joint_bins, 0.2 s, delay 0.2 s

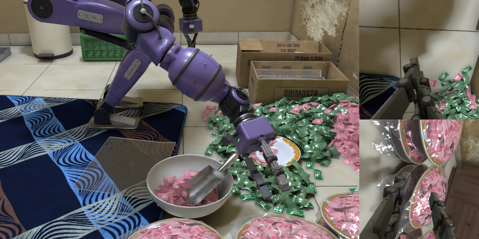R joints 33 45 4 61 -30 -43 23, 513 -727 190, 35 -79 -51, 10 -50 86, 42. L joints 99 69 -127 129 12 -58 -133, 341 220 216, 9 2 -100, 96 25 9, 0. Torso joints 19. Camera 276 -1444 745, 0 88 -47, 100 0 0

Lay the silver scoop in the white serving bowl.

131 115 151 145 145 91 142 63 128 128 128 128 128 128 128 0 128
